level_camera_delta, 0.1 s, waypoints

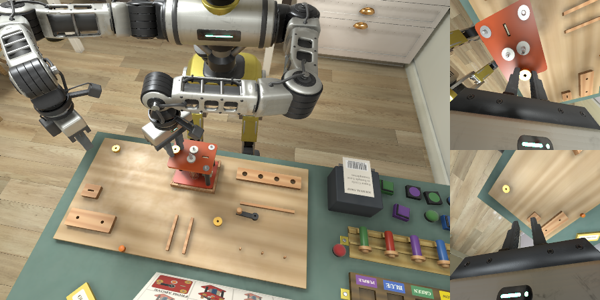R -357 558 380, 0 100 0, 72 0 -69, 24. L -133 593 381, 0 100 0, -71 0 -70, 22. Base. Camera 742, 0 84 54, 100 0 0

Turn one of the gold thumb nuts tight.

R500500500 L500500500500513500489 B500500500
